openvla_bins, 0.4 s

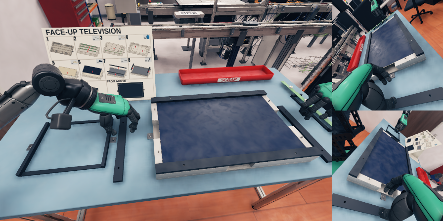R 503 17 497, -1 69 72, -99 -8 7, 37, tips 15 21 125, 24 73 126, 7 73 125, -9 40 66, -22 40 59. L -132 58 448, -2 69 72, -93 25 -26, 38, tips 15 -20 124, 24 -73 125, 6 -73 125, -10 -40 66, -21 -39 60. Base. Head -6 40. Camera 444, 1 -69 -72

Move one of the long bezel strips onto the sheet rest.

114 128 127 129 167 171 99 128 128 128 128 128 128 128 128 128 128 128 128 128 128 128 149 127 129 131 89 86 100 128 128 128 128 128 128 128 128 128 128 128 128 128 128 128 128 128 128 128 128
